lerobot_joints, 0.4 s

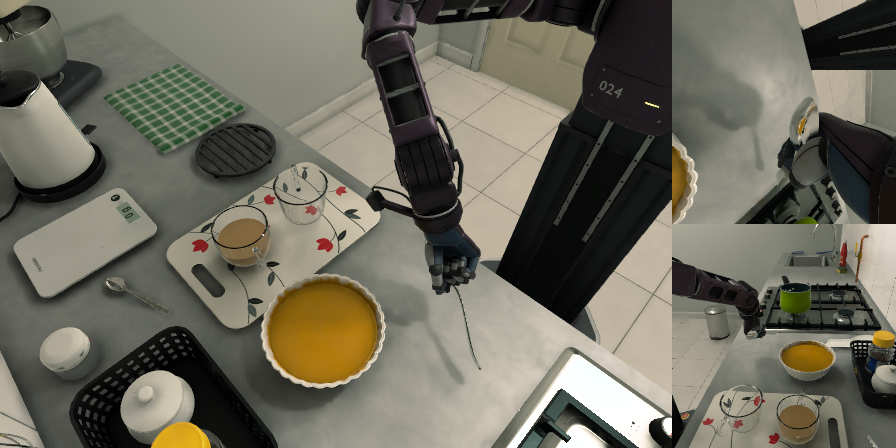R joints 100 32 -121 96 -64 40 35, 521 -27 985, 60 49 -63, -76 12 -63, 0, tips 16 47 80, 17 39 91, 5 38 52, -9 36 47, -19 35 43. Torso joints 732. Camera 842 118 1539, -43 -49 -76, -73 69 -4
{"j1.pos": 100.4, "j2.pos": 31.5, "j3.pos": -121.2, "j4.pos": 95.9, "j5.pos": -64.0, "j6.pos": 40.3, "j7.pos": 35.1, "grip.pos": 0, "thumb_x.pos": 16.2, "thumb_y.pos": 46.7, "thumb_z.pos": 80.0, "index_x.pos": 16.7, "index_y.pos": 39.4, "index_z.pos": 90.8, "middle_x.pos": 5.3, "middle_y.pos": 37.5, "middle_z.pos": 52.2, "ring_x.pos": -8.7, "ring_y.pos": 36.0, "ring_z.pos": 47.2, "little_x.pos": -18.7, "little_y.pos": 34.7, "little_z.pos": 42.7, "t1.pos": 732.4}

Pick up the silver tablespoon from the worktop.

{"j1.pos": 97.0, "j2.pos": 32.2, "j3.pos": -122.1, "j4.pos": 96.6, "j5.pos": -66.1, "j6.pos": 38.4, "j7.pos": 32.0, "grip.pos": 0, "thumb_x.pos": 18.4, "thumb_y.pos": 55.2, "thumb_z.pos": 78.9, "index_x.pos": 21.7, "index_y.pos": 20.1, "index_z.pos": 71.4, "middle_x.pos": 5.2, "middle_y.pos": 37.5, "middle_z.pos": 52.1, "ring_x.pos": -9.0, "ring_y.pos": 35.4, "ring_z.pos": 47.1, "little_x.pos": -18.1, "little_y.pos": 35.2, "little_z.pos": 43.0, "t1.pos": 732.5}
